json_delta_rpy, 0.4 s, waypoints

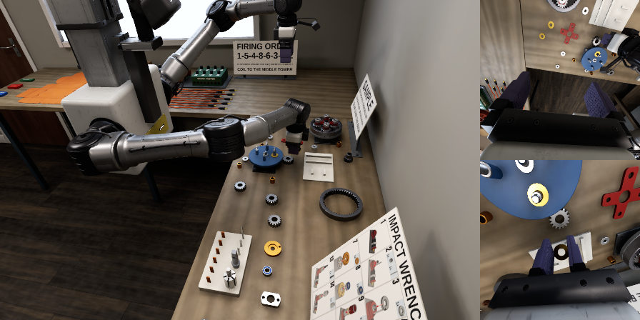R 577 135 82, -2 15 -99, 10 98 15, 25. L 525 334 369, 0 0 -100, 0 -100 0, 94. Base. Camera 623 -770 727, -22 76 -61, 97 22 -8

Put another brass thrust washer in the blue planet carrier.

{"right": {"position": {"x": -76.7, "y": -24.0, "z": 37.3}, "rotation": {"roll": 2.9, "pitch": 29.1, "yaw": -19.6}, "grip": 0.17}, "left": {"position": {"x": -0.1, "y": 0.0, "z": -0.1}}, "base": {"forward": -0.1, "left": 0.0, "turn_left": 0.0}}
